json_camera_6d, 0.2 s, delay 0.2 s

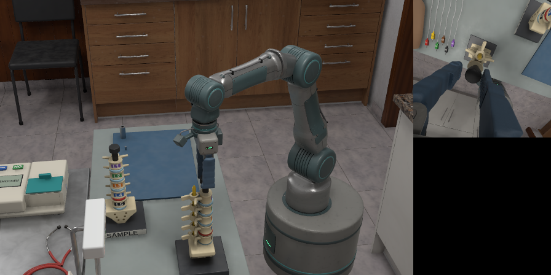R -7 101 1542, -1 85 53, -21 -52 83, 41. Base. Camera 2044, 0 -85 -53
{"arm": {"position": [-0.007, 0.101, 1.542], "rotation": [-0.978, 0.102, -0.182, -0.208, -0.516, 0.831], "gripper": 0.041}, "base": [0.000, 0.000, 0.000]}

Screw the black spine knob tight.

{"arm": {"position": [-0.008, 0.105, 1.540], "rotation": [-0.935, 0.176, -0.307, -0.353, -0.498, 0.792], "gripper": 0.018}, "base": [0.000, 0.000, 0.000]}
